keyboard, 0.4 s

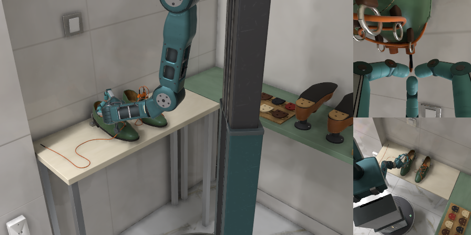R -307 793 1552, -49 8 87, -74 -57 -36, 11, tips 0 -14 137, 12 7 137, -12 7 137. Base. Camera 934, -1 49 87, 100 1 0

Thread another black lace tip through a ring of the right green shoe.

> d9 r5 s16 z3
